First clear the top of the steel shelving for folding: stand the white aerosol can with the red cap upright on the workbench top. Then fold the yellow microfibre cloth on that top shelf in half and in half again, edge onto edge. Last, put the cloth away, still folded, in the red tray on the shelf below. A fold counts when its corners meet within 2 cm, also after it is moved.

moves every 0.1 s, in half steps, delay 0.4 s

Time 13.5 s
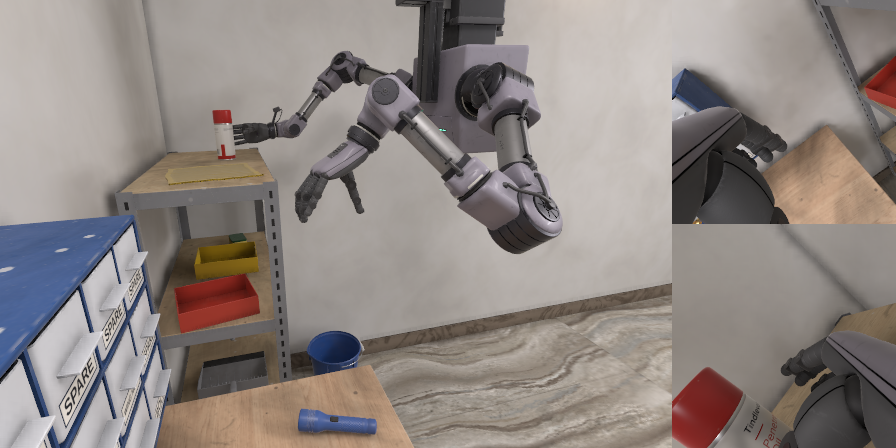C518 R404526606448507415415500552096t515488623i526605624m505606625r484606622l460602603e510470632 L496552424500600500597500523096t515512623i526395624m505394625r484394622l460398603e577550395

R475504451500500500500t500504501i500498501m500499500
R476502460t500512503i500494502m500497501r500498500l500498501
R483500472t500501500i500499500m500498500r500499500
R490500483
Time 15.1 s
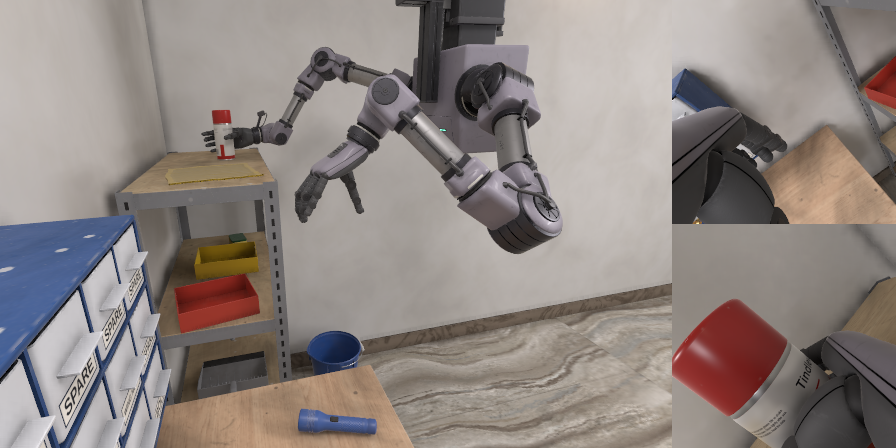C518 R394529587452507412412500548086t515499625i526604625m505597625r485597622l461597606e493469609 L496552424500600500597500523096t515512623i526395624m505394625r484394622l460398603e577550395

Rt500504500m500495500r500495500
Rt499500500m500495500r500495500
Rt500499500m500495500r500495500
Rm500495500r500495500
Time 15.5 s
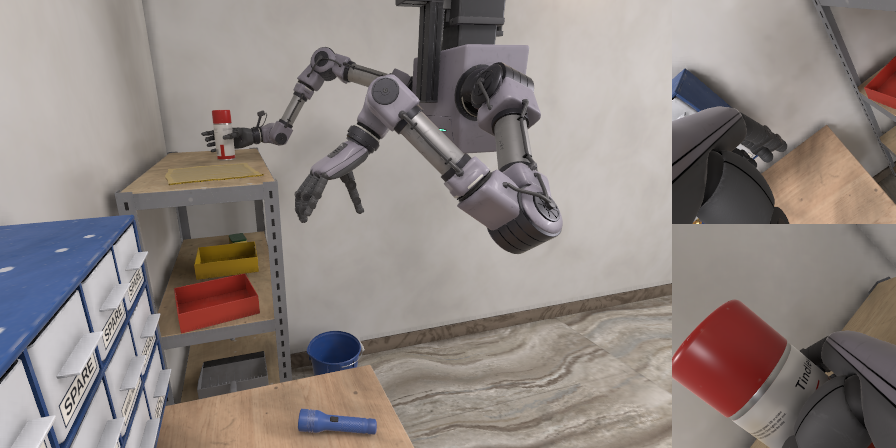C518 R394529587452507412412500548078t515504625i526604625m505591625r485591622l462593608e493469609 L496552424500600500597500523096t515512623i526395624m505394625r484394622l460398603e577550395

Rt500499500m500495500r500495500
Rm500495500r500495500
Rm500495500r500495500
Rm500495500r500495500
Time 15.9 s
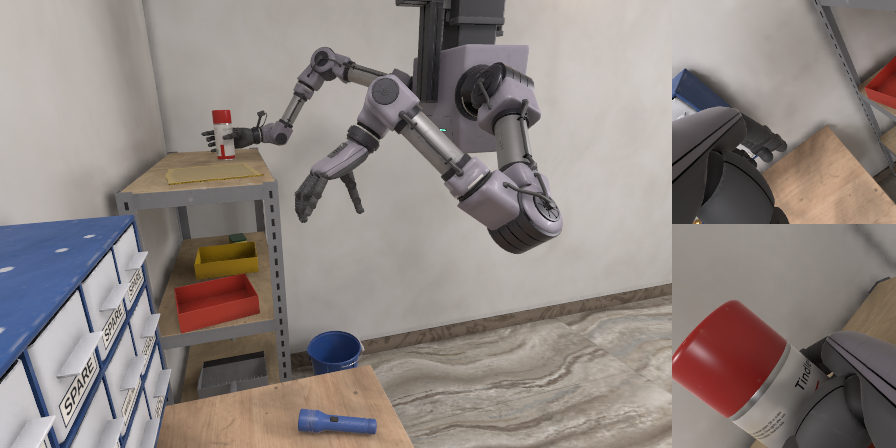C518 R394529587452507412412500548075t515505625i526604625m505584625r486585622l462594607e493469609 L496552424500600500597500523096t515512623i526395624m505394625r484394622l460398603e577550395

Rm500495500r500495500
Rm500495500r500495500
Rm500495500r500495500
Rm500495500r500495500
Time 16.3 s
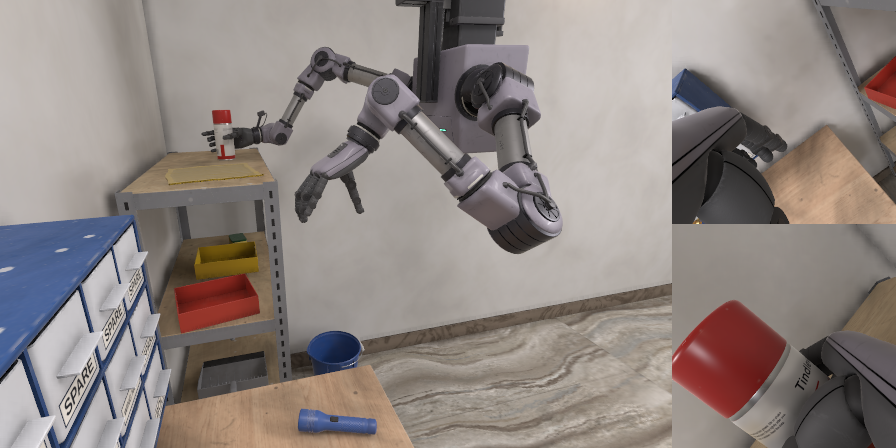C518 R394529587452507412412500548072t515504625i526604625m505578625r486579622l462594607e493469609 L496552424500600500597500523096t515512623i526395624m505394625r484394622l460398603e577550395

Rm500495500r500495500
Rm500495500r500495500
Rm500495500r500495500
Rm500495500r500495500
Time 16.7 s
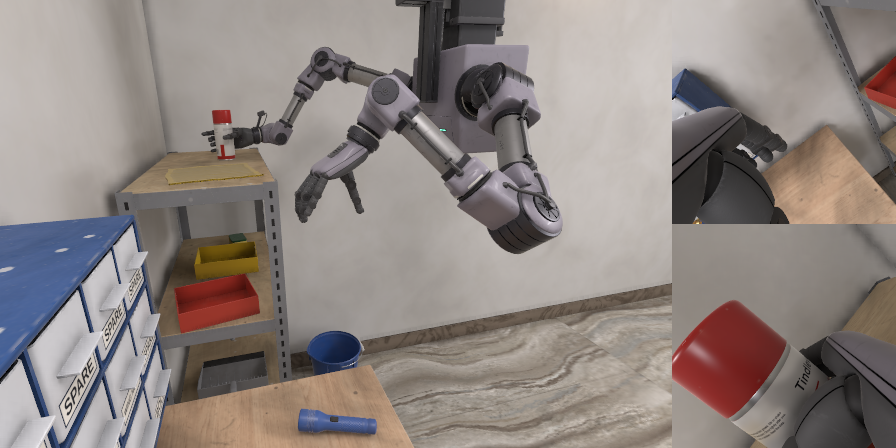C518 R394529587452507412412500548069t515504625i526604625m505572625r487573622l462594607e493469609 L496552424500600500597500523096t515512623i526395624m505394625r484394622l460398603e577550395

Rm500495500r500495500
Rm500495500r500498500
Rm500495500r500501500
Rm500495500r500501500
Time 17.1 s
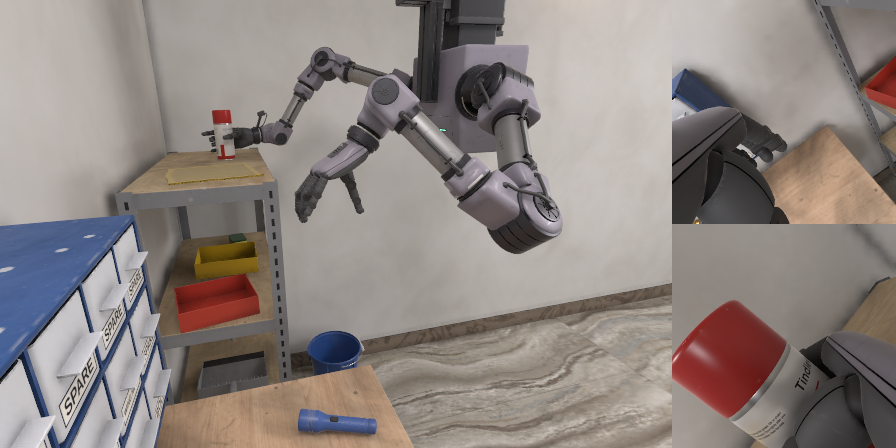C518 R394529587452507412412500548066t515504625i526604625m505566625r487567622l462594607e493469609 L496552424500600500597500523096t515512623i526395624m505394625r484394622l460398603e577550395

Rm500495500
Rm500497500
Rt500514500i499492502m500497498r499509500l500499501
Rt501529497i499484503m500494496l500498501
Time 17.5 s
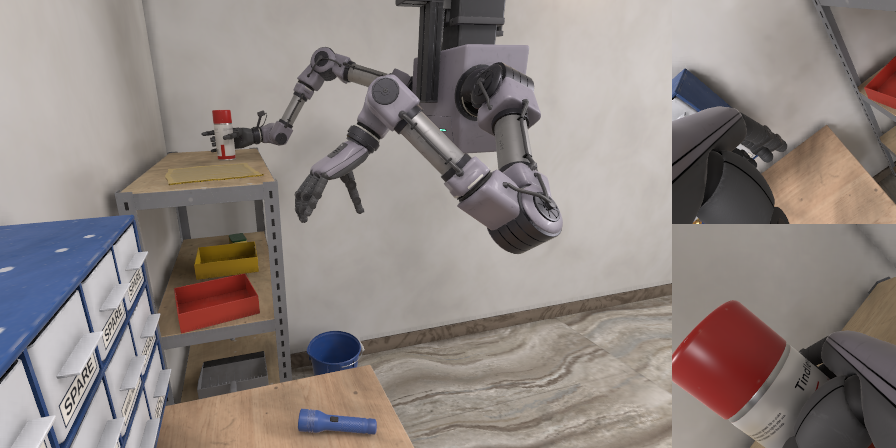C518 R394529587452507412412500548064t515503624i526604625m505560625r488566622l462594607e493469609 L496552424500600500597500523096t515512623i526395624m505394625r484394622l460398603e577550395

Rt502538494i498479503m500491495
R500496500t502529495i499485502m500488494l500499500
R500490500t501527494i499487499m500479492r500495499l500497501
R507478498t500525494i500491498l500495502
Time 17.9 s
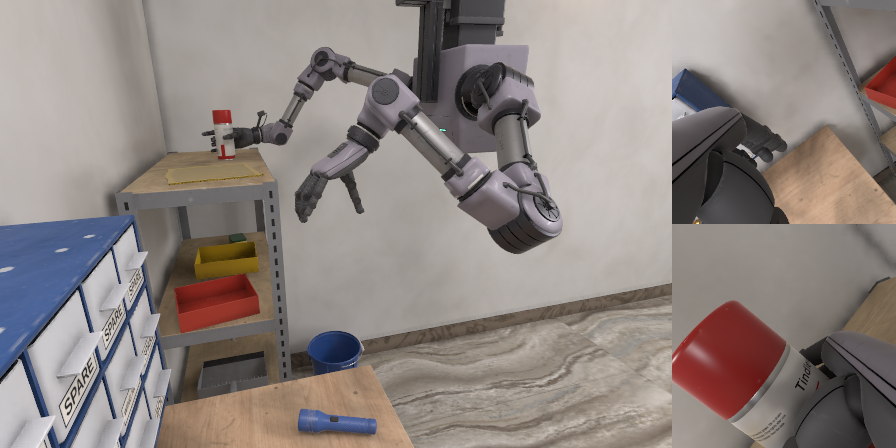C518 R394529587452507412412500548056t515508625i525600626m505558625r487570622l462593608e493469609 L496552424500600500597500523096t515512623i526395624m505394625r484394622l460398603e577550395

R516462494l501494502
R531450488500498500500i501499500m500479491r500496499l500495502
R547446482500494500500t498524495i501501501m500480491l500496501
R559454476500486500500i501501500r500497500l500495502
